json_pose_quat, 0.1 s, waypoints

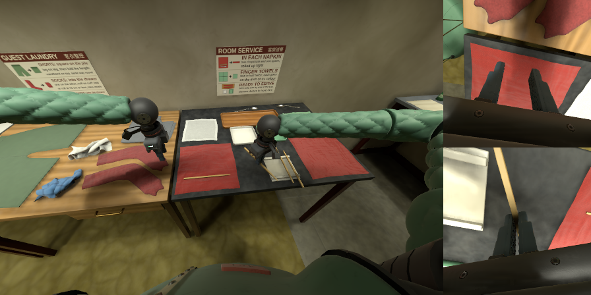R 553 -240 881, -1 -1 -100, -42 91 0, 6. L 581 187 961, 1 -1 -100, 100 -1 1, 35. Base. Head -7 46. Camera 142 -10 1433, 69 -8 -72, -12 -99 0
{"right": {"position": [0.553, -0.240, 0.881], "rotation": [0.003, 0.217, -0.976, 0.003], "gripper": 0.006}, "left": {"position": [0.581, 0.187, 0.961], "rotation": [0.004, 0.712, 0.702, 0.000], "gripper": 0.035}, "base": [0.000, 0.000, 0.000], "head": [-0.122, 0.800]}

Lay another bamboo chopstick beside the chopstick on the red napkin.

{"right": {"position": [0.555, -0.208, 0.880], "rotation": [0.004, 0.285, -0.959, 0.003]}, "left": {"rotation": [0.003, 0.707, 0.707, -0.001]}, "head": [-0.123, 0.800]}
